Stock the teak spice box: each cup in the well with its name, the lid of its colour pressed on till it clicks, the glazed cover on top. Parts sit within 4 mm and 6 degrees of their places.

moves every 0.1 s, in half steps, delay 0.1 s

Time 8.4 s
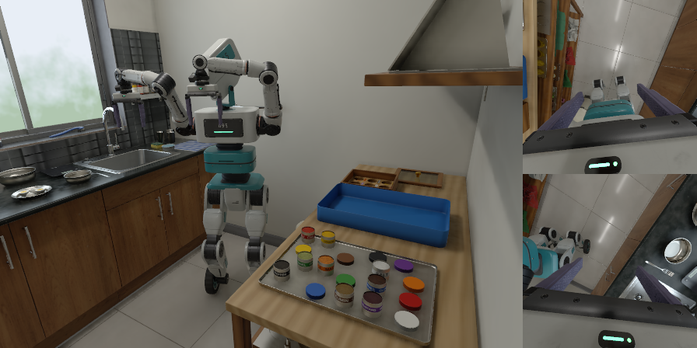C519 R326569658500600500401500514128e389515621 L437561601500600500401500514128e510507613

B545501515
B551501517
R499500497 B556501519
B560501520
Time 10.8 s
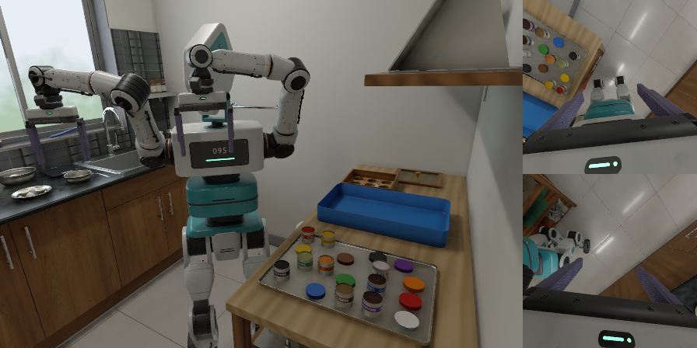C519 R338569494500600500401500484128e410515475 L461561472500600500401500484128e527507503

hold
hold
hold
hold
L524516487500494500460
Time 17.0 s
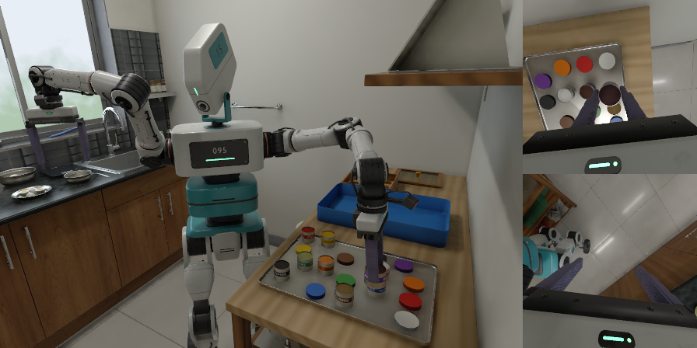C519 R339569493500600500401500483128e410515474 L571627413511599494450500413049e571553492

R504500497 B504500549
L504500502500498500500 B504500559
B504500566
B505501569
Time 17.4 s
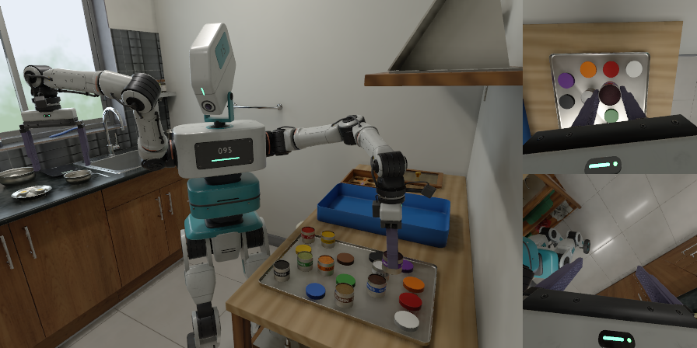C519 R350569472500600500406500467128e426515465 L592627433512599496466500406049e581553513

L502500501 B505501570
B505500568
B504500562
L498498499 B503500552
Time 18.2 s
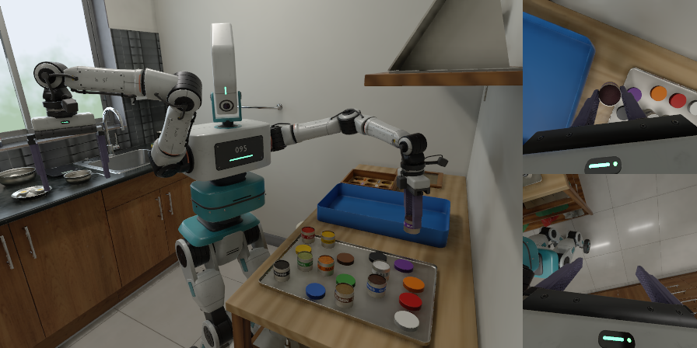C519 R381569439500600500421500439128e453515456 L623627479512599500498500400049e586553548

hold
hold
L500500500
hold
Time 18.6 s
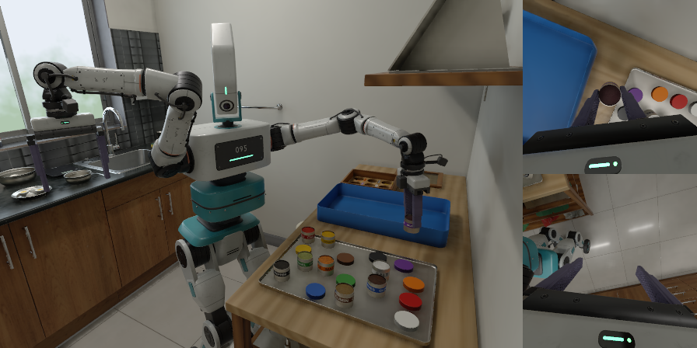C519 R381569439500600500421500439128e453515456 L623627478512599500498500400049e586553547

hold
L499500533500498500500
L499500569500496500500
L500500594499494502500
L501502603500492500500
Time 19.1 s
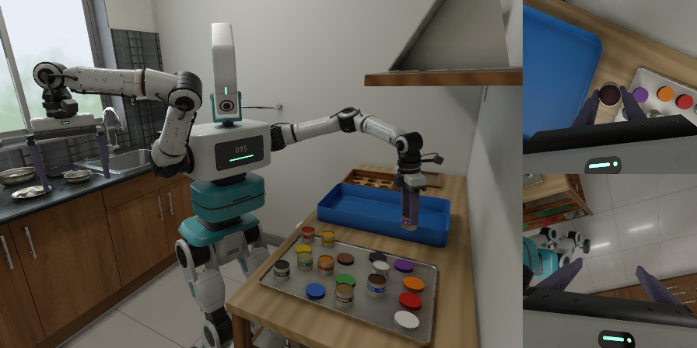C519 R381569438500600500421500439128e453515456 L623627485513599500499500400049e588552556

L499502606502492501500
L498502608502492501500
L498502608502492501500
L499502606502492501500
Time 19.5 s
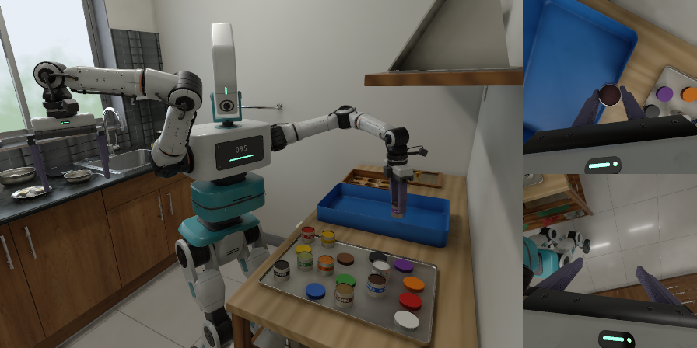C519 R381569439500600500421500439128e453515456 L623628512513599500506500400049e589555585

L501500607502492501500
L500500609502492501500
L500502609502492501500
L501502607502492501500
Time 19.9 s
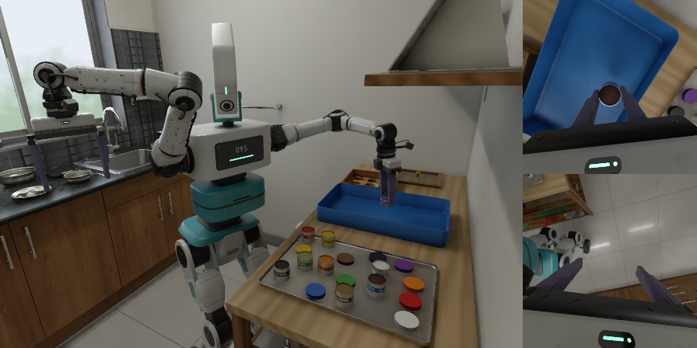C519 R381569439500600500421500439128e453515456 L623628533513599501511500401049e585562602

L501502607502492501500
L500502609502492501500
L500500609502494501500
L501500607502494501500
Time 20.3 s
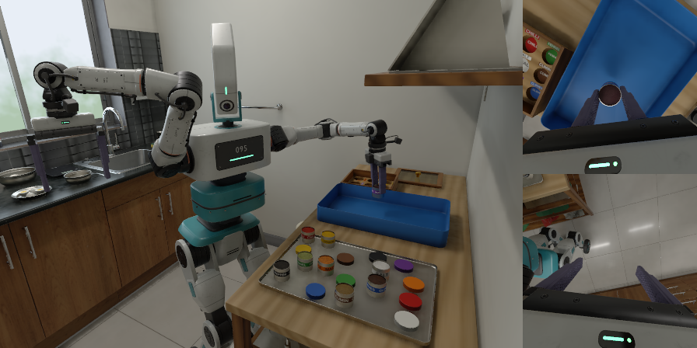C519 R381569439500600500421500439128e453515456 L622628557512599502517500401049e576576619

L498502608502492501500
L500502609502492501500e448530541
L501500610503492499500e445506544
L500500609503492499500e446490542
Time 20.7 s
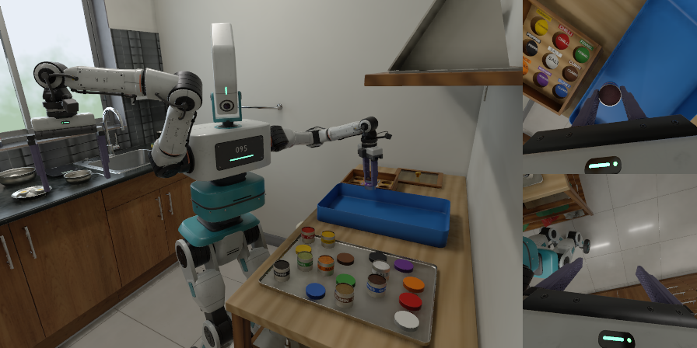C519 R381569439500600500421500439128e453515456 L622629584512599502523499403049e560586632

L500500609502492501500e444480541
L501502607502492501500e446470538
L501500607501492498500e452474530
L501500607501492498500
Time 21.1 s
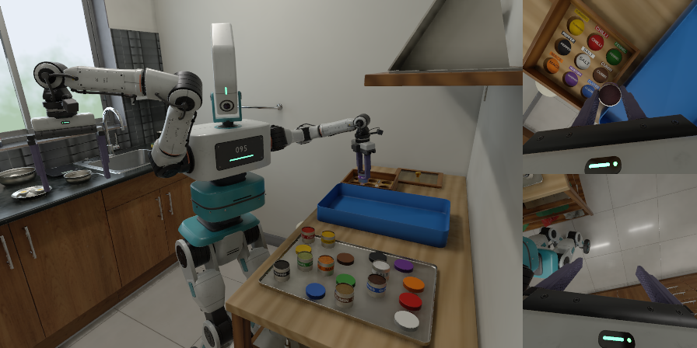C519 R381569439500600500421500439128e453515456 L622629608511599503529500404049e549581640

L501502607500492500500
L500502605502494501500
L499500593503494499500e480500508
L499500573503494499500e487504505
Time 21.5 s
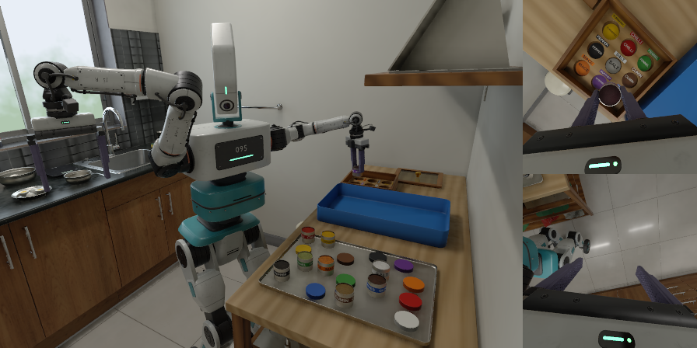C519 R381569439500600500421500439128e453515456 L622629631511599504534500406049e542580643

L500500540
L499500511
L500500500
hold
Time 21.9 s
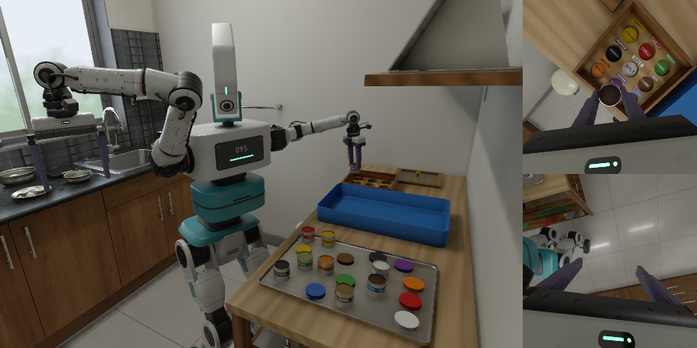C519 R381569439500600500421500439128e453515456 L622629639511599505536500407049e542581643

L502502496
L507512486
L512526477
L509546482
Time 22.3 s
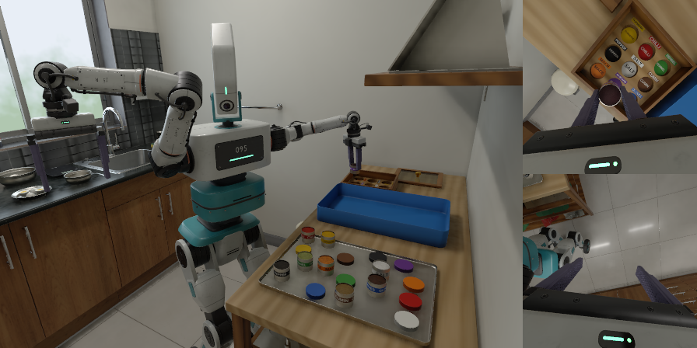C519 R381569439500600500421500439128e453515456 L622631638511599505536501407049e542581643

L503560495e494520499
L500554500
L500542500
L498532499
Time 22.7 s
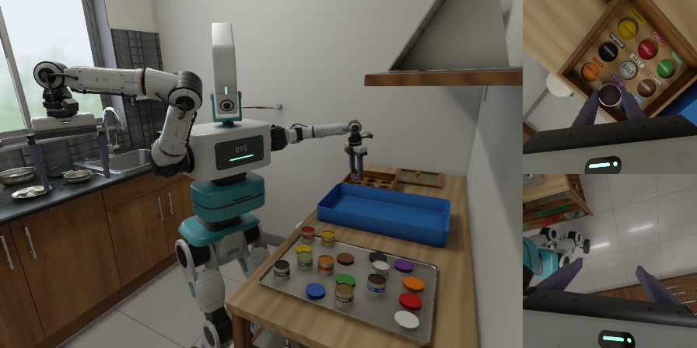C519 R381569439500600500421500439128e453515456 L624643635511599505536501407049e542584643

L500526500500500500510
L500516500500500500507
L500506500
hold
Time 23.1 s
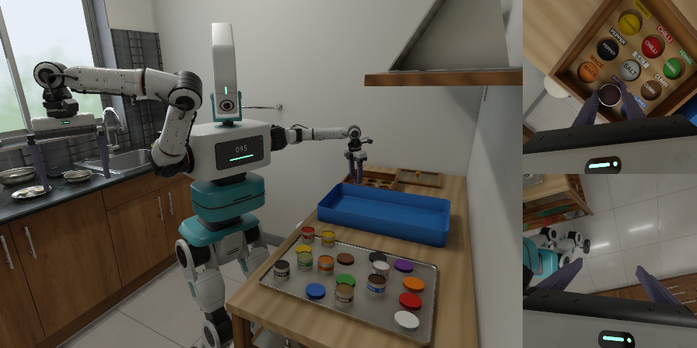C519 R381569439500600500421500439128e453515456 L623648635511599505536501407049e542584643

hold
hold
hold
hold
L500466500
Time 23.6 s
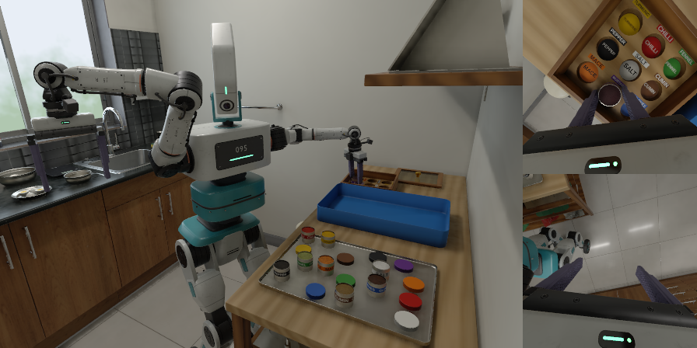C519 R381569439500600500421500439128e453515456 L623648635511599505536501407056e542584643

L499432497e502490501
L490420479500504500500e502490501
L484426456500506500506e502488501
L475454428500506500500
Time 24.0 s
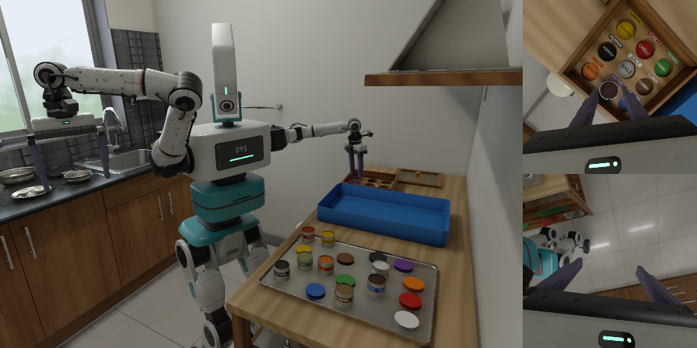C519 R381569439500600500421500439128e453515456 L623636634512599505535500406056e542582643

L470486403500508500500e499484502
L469502396499508502500e507482499
L468506393497506501500e516490495
L469506391497506501500e525498490
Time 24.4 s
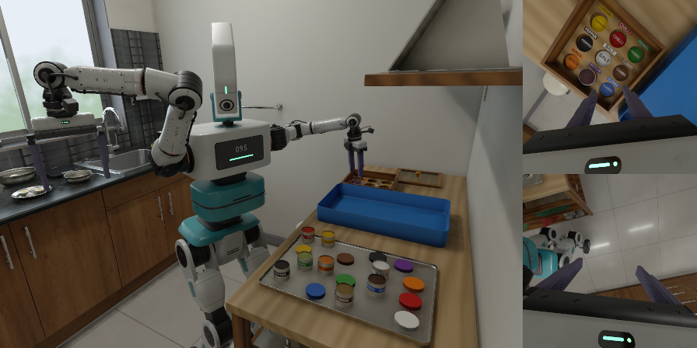C519 R381569439500600500421500439128e453515456 L617630614512599504529501404062e542579643

L471504392499508502500e533496487
L470502394499508502500e540498482
L467502395499506502500
L468502393497506501500
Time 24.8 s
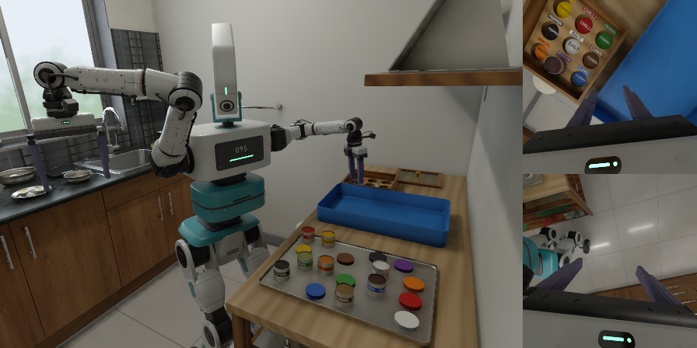C519 R381569439500600500421500439128e453514456 L609631588512599504524501403062e552578639

L465504394497508501500
L465504396498508499500
L461504398500506500500e564490451
L458502399499506502500e566492443
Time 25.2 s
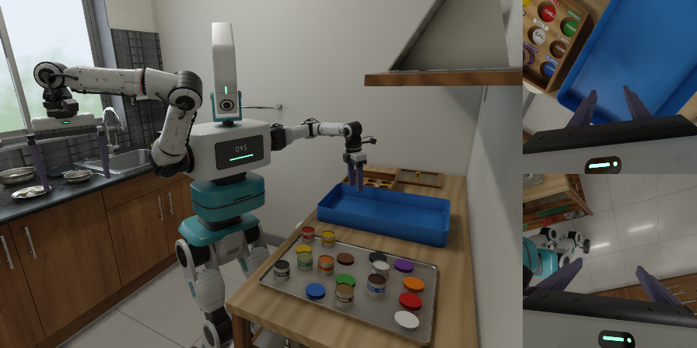C519 R381569439500600500421500439128e453515456 L602632567513599503519501402062e562575632

L457502398497508501500
L454502399497508501500
L450502402497508501500
L448502403499508502500
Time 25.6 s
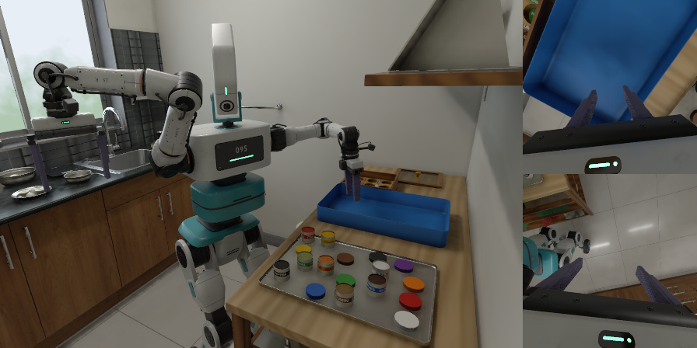C519 R381569439500600500421500439128e453515456 L593632545513599502514501401062e577572618

L445502404499506502500e550482404
L441504406498506499500e542474398
L441502408498508499500
L438504409499508502500
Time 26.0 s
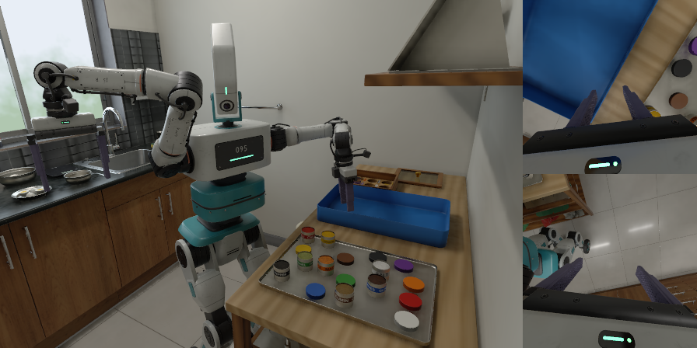C519 R381569439500600500421500439128e453515456 L580633523513599502509500400062e588568596

L436506413499506502500
L434506412497506501500
L432506413497508501500
L431506414497508501500
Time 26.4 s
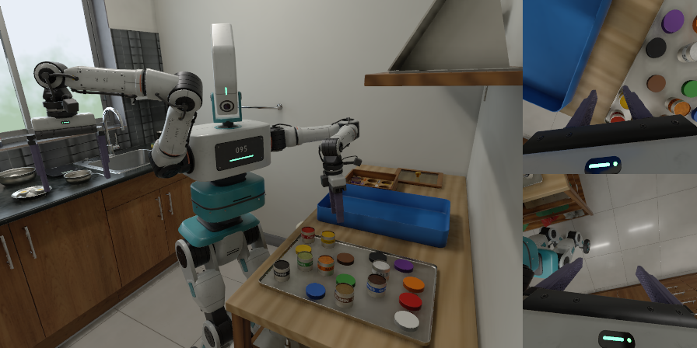C519 R381569439500600500421500439128e453515456 L566634504513599501504501400062e592566570

L431506414500508500500e479492389
L431506414500508500500e469492391
L431504414497508501500e461496398
L432506415497506501500
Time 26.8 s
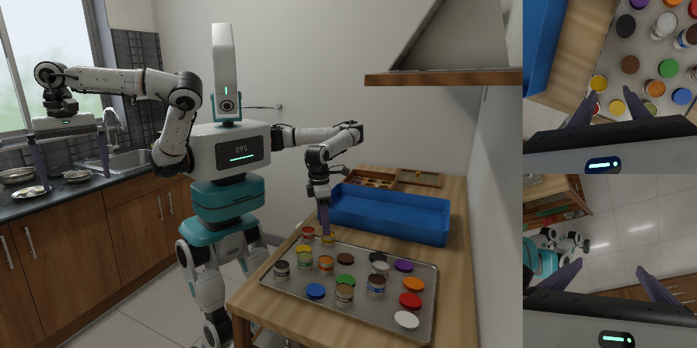C519 R381569439500600500421500439128e453515456 L551635484513599501498501400062e587564544

L434506416497506501500
L443506425498506499500
L457504438498506499500
L477502464
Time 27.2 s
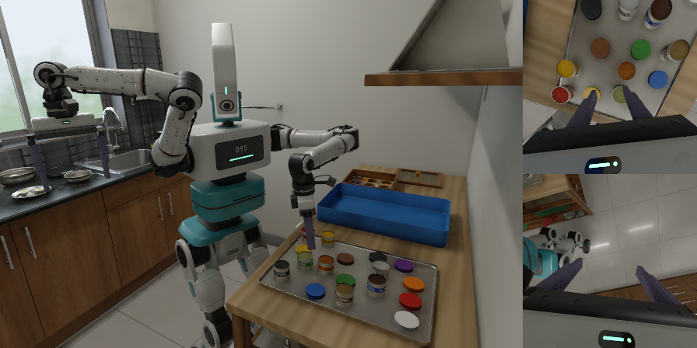C519 R381569439500600500421500439128e453515456 L537637466513599500494501400062e576565524

L495500488
hold
hold
L498524499
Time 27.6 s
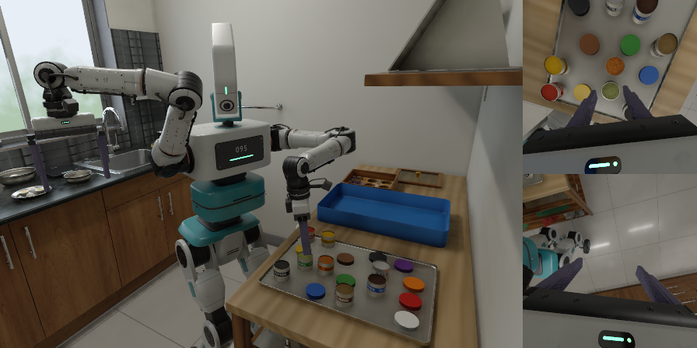C519 R381569439500600500421500439128e453515456 L534637462513599499492500400062e573565520

L496548498
L498554499
L500546500500500500483
L500528500
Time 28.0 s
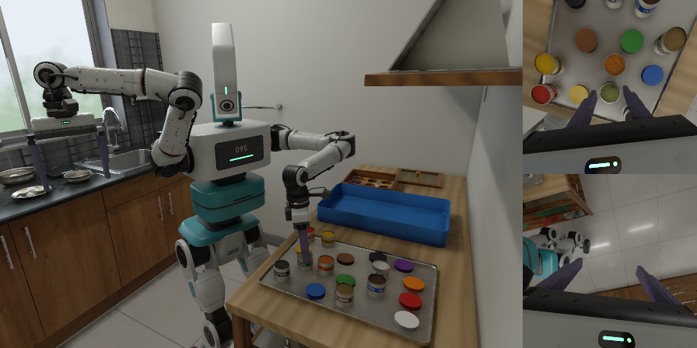C519 R381569439500600500421500439128e453515456 L533645462513599499492500400062e573570519

L500510500
L500502500
hold
hold
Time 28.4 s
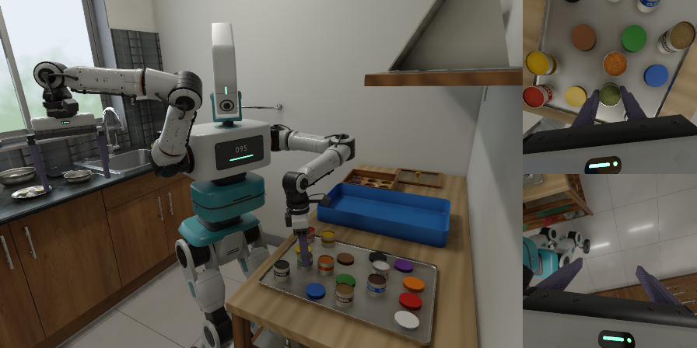C519 R381569439500600500421500439128e453515456 L533649461513599499492500400049e573572519

hold
L500500500500500500494
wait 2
L500466500
L501432503
L506410510
L514406521500496500500
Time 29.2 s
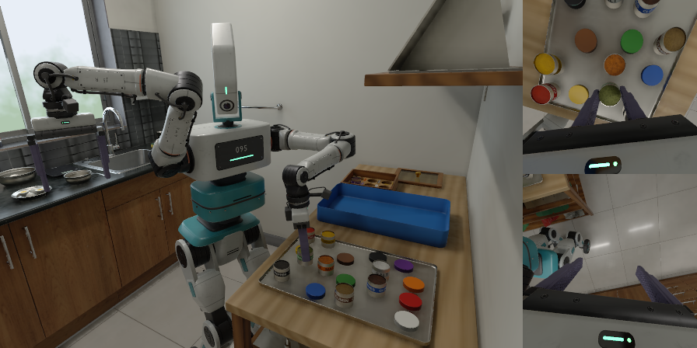C519 R381569439500600500421500439128e453515456 L533642462513599499492500400049e573568520

L536432545502494501500
L557464570502494501500
L567486582500494500500
L568496585500494500500
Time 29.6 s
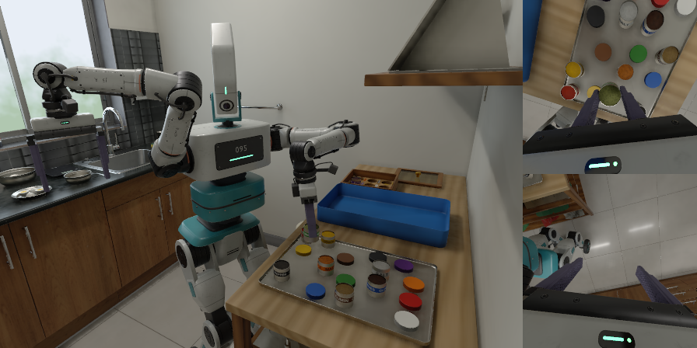C519 R381569439500600500421500439128e453515456 L541627471513599499495500400049e580561530

L568502585502494501500e543500604
L569502586503494499500
L569500586503494499500
L569500586503494499500
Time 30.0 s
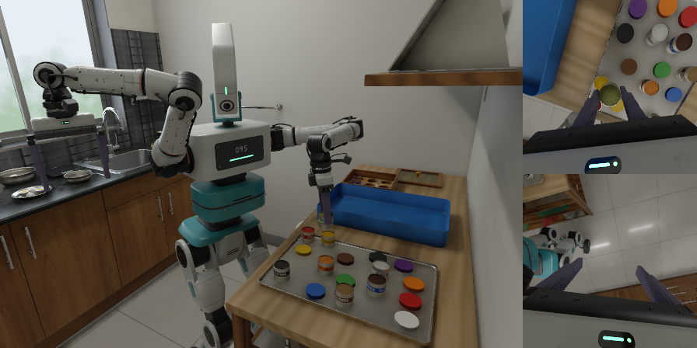C519 R381569439500600500421500439128e453515456 L556626490512599499500499400049e590561553

L568500585500494500500
L568500585500494500500
L568500585503494499500
L568500585503494499500
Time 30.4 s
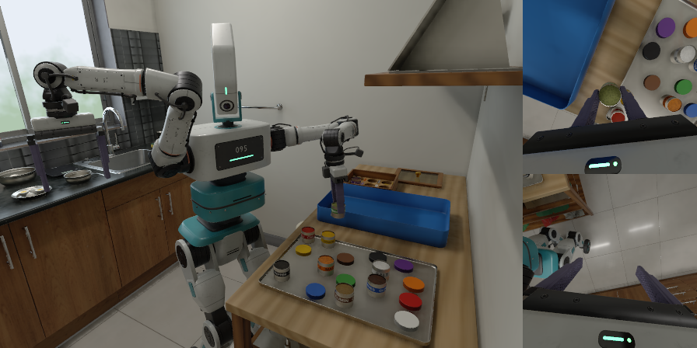C519 R381569439500600500421500439128e453515456 L573626512512599500505499400049e591566585

L569498586501494498500
L569498586501494498500
L568500585503494499500
L568500585502494501500
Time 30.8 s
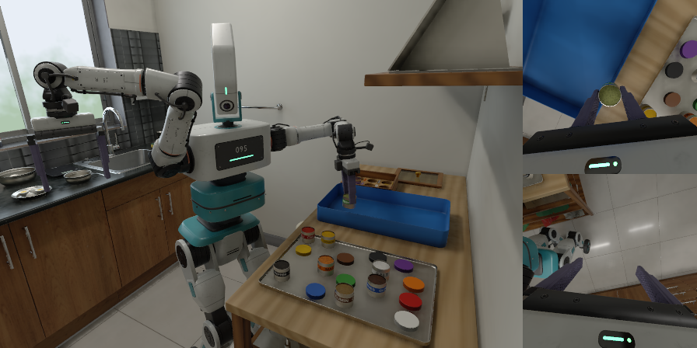C519 R381569439500600500421500439128e453515456 L586626528512599500509499400049e586569602

L568500585500494500500
L569500586501494498500
L569498586501494498500
Re502500501 L568498583501494498500e464516542
